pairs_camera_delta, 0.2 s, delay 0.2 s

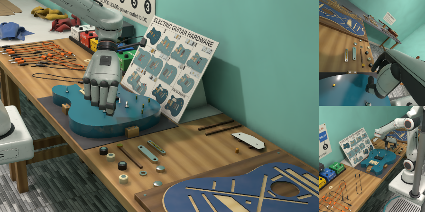R -150 24 1518, -3 94 33, -2 33 -94, 9, tips 24 45 155, 25 88 157, 9 62 105, -14 57 94, -30 56 84. Base. Camera 1520, 2 -91 -41

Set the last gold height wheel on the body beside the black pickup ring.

position x=+13 y=+17 z=-30 rotation rx=+0.7 ry=-27.9 rz=-12.8 thumb thumb_x=+0 thumb_y=+0 thumb_z=+0 index index_x=+0 index_y=+0 index_z=+0 middle middle_x=+0 middle_y=+0 middle_z=+0 ring ring_x=+0 ring_y=+0 ring_z=+0 little little_x=+0 little_y=+0 little_z=+0 | base forward=+0 left=+0 turn_left=+0.0
